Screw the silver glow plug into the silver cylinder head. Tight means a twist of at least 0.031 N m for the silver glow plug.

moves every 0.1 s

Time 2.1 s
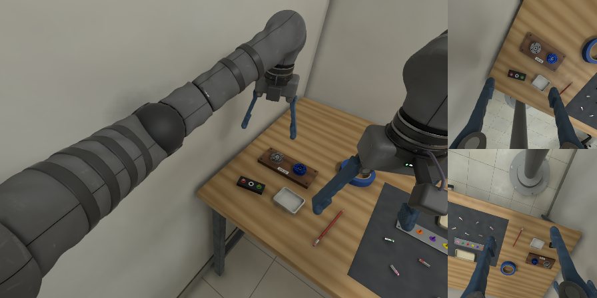C543 R558588304500600500402500521124e630537265 L533606383500600500594500467124e471566334

hold
L500501500
L502505498500501499500
L505512496501503498500
L508521493502505497500e499524493
L510529490504507496500e498535488
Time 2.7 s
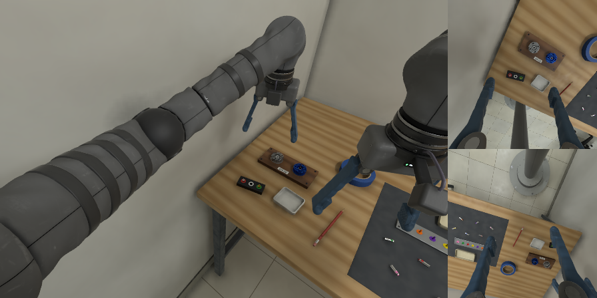C543 R558588304500600500402500521124e630537265 L534609382502600501593499464124e470570333

L511535488505509495500e497544483
L511539487506509493500e495551478
L509542486508509492500e493556472
L506542486509508491500e491560466
L500540487511506491500e489561461
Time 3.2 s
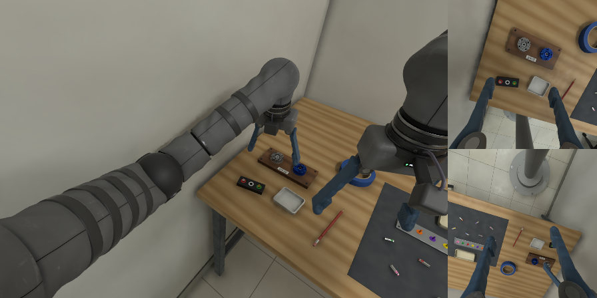C543 R558588304500600500402500521124e630537265 L539626376513599509588493452124e468591323

L493537489512504492500e488559456
L485534492513502493500e487555453
L478530494513501495500e486550451
L472525496513499496500e486544452
L468521497512497498500e487537454
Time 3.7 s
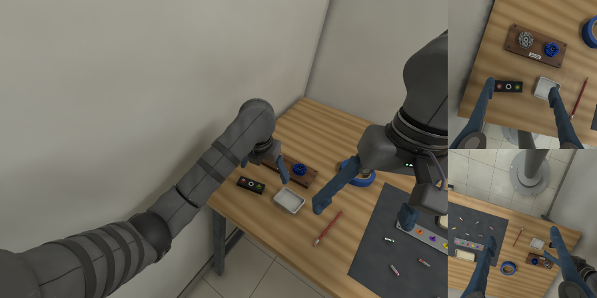C543 R558588304500600500402500521124e631538265 L532639373524594526585493448124e462614304

L467517497511497500500e488530459
L470513498509497501500e491523466
L476509498507497502500e493516474
L485505499e496509484
L492503499e498504492
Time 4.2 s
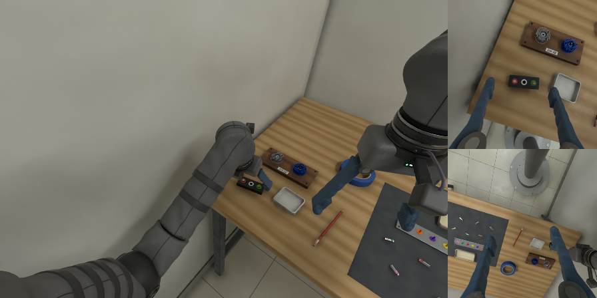C543 R558588304500600500402500521124e631538265 L521645372522590538587499451124e458624290

L497501500
hold
hold
L501502501500500500460
L501504501500500500460
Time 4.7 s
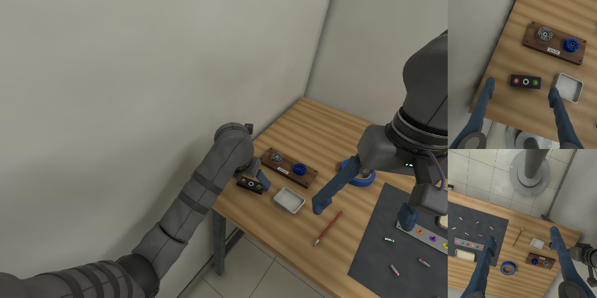C543 R558588304500600500402500521124e630537265 L520645372522590538587500451124e458624290

L501505502500500500460
L501504502
L501502501500500500465
hold
L500500500
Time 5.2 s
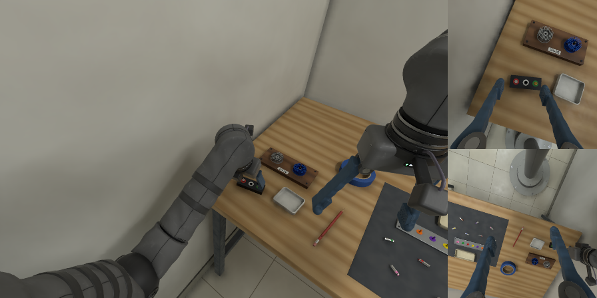C543 R558588304500600500402500521124e630537265 L521646373521590538587500451084e457624290

hold
hold
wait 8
L499504507500500500460
L498507513500500500460
L496509518500500500460
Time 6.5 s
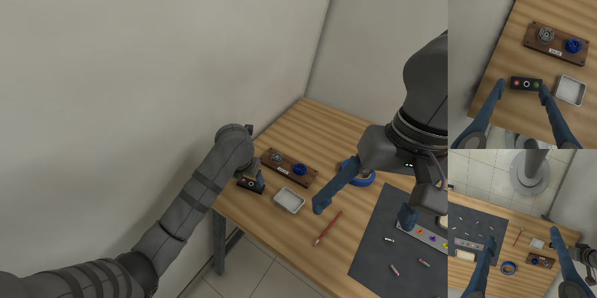C543 R558588304500600500402500521124e630537265 L520647374522590538587500451080e457623291

L496510518
L497510514500500500460
L499511508501500500474
L501510504
L501508502
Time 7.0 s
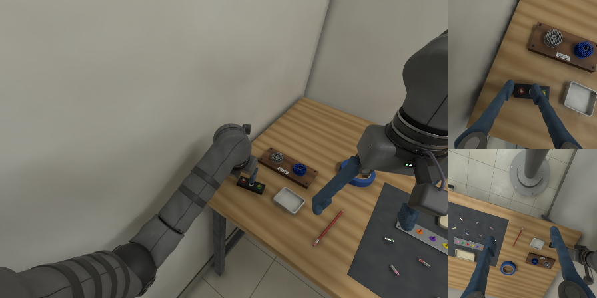C543 R558588304500600500402500521124e630537265 L520652380521590539587500451040e455622294

L501506501
hold
L500502500
hold
hold
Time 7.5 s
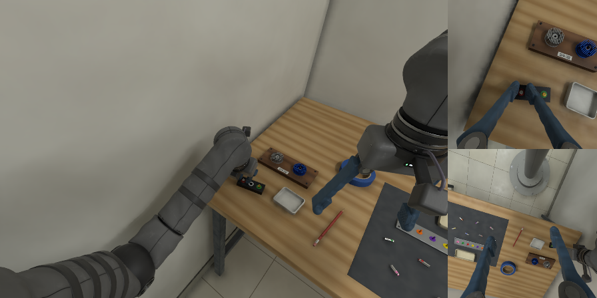C543 R558588304500600500402500521124e630537265 L520653380521590539587501451015e455622294

L500500500499500500485
hold
hold
hold
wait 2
L500497500
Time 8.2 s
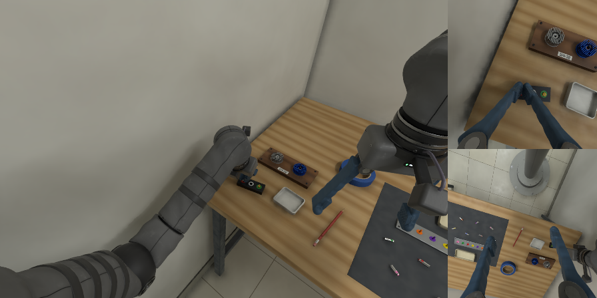C543 R558588304500600500402500521124e630537265 L520653380521590538587500451000e455622294

L500493500
L500487500
L501482501
L506476503500497500500
L512471508500493500500
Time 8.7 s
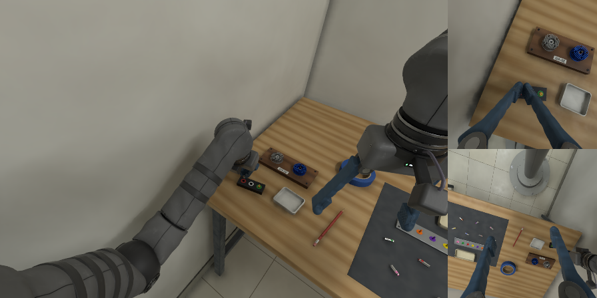C543 R558588304500600500402500521124e630537265 L521646380521590539588500452000e457621295

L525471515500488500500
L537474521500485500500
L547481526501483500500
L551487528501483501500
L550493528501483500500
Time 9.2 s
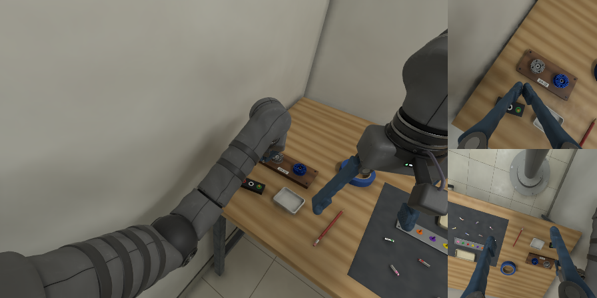C543 R558588304500600500402500521124e630537265 L538638390511590542596500473000e476610303

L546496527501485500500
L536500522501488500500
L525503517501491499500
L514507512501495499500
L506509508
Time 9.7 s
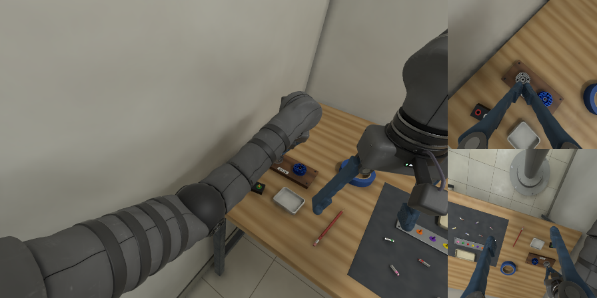C543 R558588304500600500402500521124e630537265 L550639398505590543599500488000e489594310

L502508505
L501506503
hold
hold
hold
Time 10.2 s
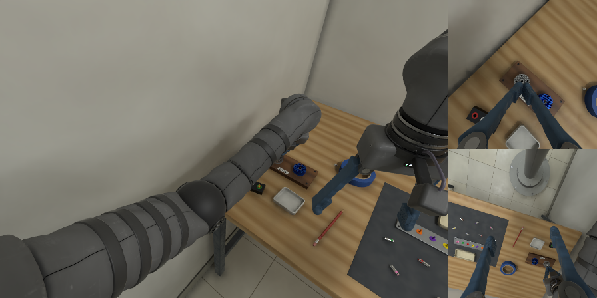C543 R558588304500600500402500521124e630537265 L551640399505590544599500488000e489593311

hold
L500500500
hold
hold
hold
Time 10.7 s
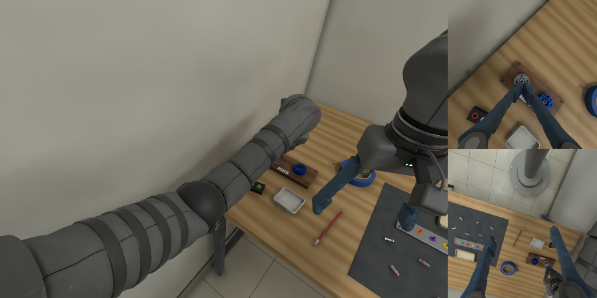C543 R558588304500600500402500521124e630537265 L551640399505590544599500488000e489593311

R501501502500500500490 L500498500500500500520
R506504511503499500500 L501491502
R512509524506499499471 L502480505500500500540
R521516540511498499500 L503465509500500500540
R528521555515498498476 L504454512500500500540
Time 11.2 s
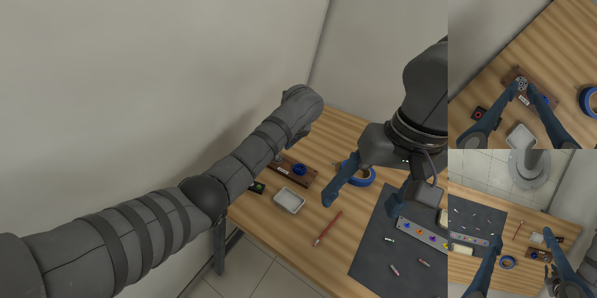C543 R563592313501600508402499520090e631538264 L551633401506590544599500488034e491590312

R534524563517497498500e509519489 L505447514500500500540
R536526566518497498478 L505446514500499500540
R536526568519497498500 L504455512
R536526568519497498477 L503468508
R536525567520496498500e504518493 L502483504
